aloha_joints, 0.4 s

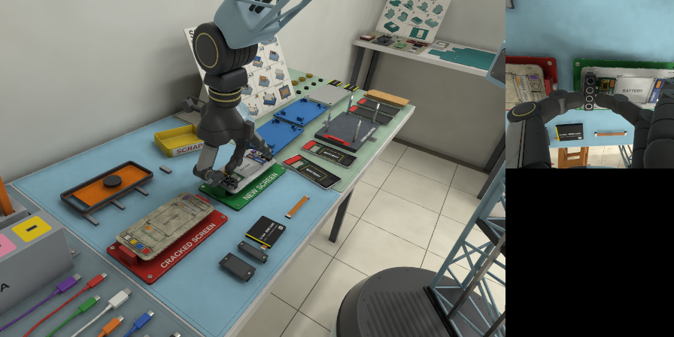R joints -30 66 -45 101 61 44 82, 715 -52 853, -4 -6 -100, -63 -77 7, 14, tips 0 -20 158, 30 118 163, 0 18 160, -30 122 159. Torso joints 625. Camera 740 554 1285, -12 -82 -56, -99 7 10
[-0.516, 1.148, -0.794, 1.756, 1.058, 0.771, 1.432, 0.09, 0.000, -0.020, 0.158, 0.030, 0.118, 0.163, 0.000, 0.018, 0.160, -0.030, 0.122, 0.159, 0.625]

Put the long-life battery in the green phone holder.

[-0.527, 1.097, -0.792, 1.787, 1.018, 0.758, 1.269, 0.27, 0.000, -0.034, 0.158, 0.030, 0.124, 0.156, 0.000, 0.032, 0.160, -0.030, 0.125, 0.156, 0.624]
